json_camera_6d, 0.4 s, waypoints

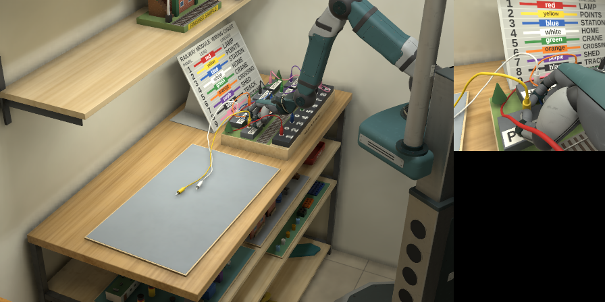R 75 -90 2467, -62 75 24, -37 -55 75, 1, tips 18 34 106, 19 56 108, 7 45 63. Base. Camera 2102, 0 -85 -52
{"arm": {"position": [0.075, -0.090, 2.467], "rotation": [-0.692, -0.372, -0.619, -0.374, -0.550, 0.747], "gripper": 0.001, "thumb": [0.018, 0.034, 0.106], "index": [0.019, 0.056, 0.108], "middle": [0.007, 0.045, 0.063]}, "base": [0.000, 0.000, 0.000]}

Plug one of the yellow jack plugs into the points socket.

{"arm": {"position": [0.074, -0.082, 2.472], "rotation": [-0.696, -0.369, -0.615, -0.374, -0.546, 0.750], "gripper": 0.000, "thumb": [0.020, 0.054, 0.095], "index": [0.023, 0.037, 0.095], "middle": [0.007, 0.045, 0.063]}, "base": [0.000, 0.000, 0.000]}
